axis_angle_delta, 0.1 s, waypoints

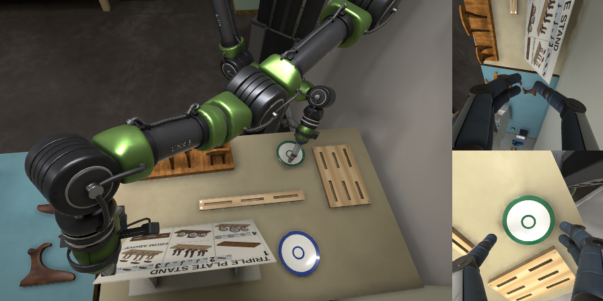R 209 251 924, 0 -1 -100, -99 -13 0, 102, tips 0 -60 145, 12 59 146, -12 59 146. L 797 30 1271, -3 -21 -98, 79 60 -15, 20, tips 0 19 145, 12 -19 146, -12 -18 147. Base. Camera 753 223 1759, -41 -21 -89, -52 86 4

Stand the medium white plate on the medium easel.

right position: 0.0 0.0 0.1; gripper: 11.4; thumb: 0.0 -0.9 0.0; index: 0.0 0.9 0.0; middle: 0.0 0.9 0.0
left position: 0.0 0.0 0.0; rotation: -0.74 -0.67 0.05 0.9; gripper: 2.1; thumb: 0.0 0.0 0.0; index: 0.0 -0.1 0.0; middle: 0.0 -0.1 0.0
base: 0.0 0.0 0.0
